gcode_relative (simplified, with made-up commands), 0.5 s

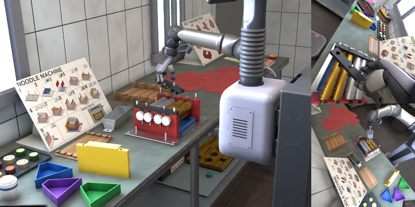R 512 -336 190, -16 -27 -95, 48 82 -31, 15, tips 12 26 104, 20 54 106, 6 54 105, -8 36 47. Base. Camera -327 1066 714, 51 -79 -35, -85 -53 -3

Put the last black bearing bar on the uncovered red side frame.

G91 G1 X4.7 Y-56.9 Z-6.3 A0.0 B0.1 C20.6 S0.2
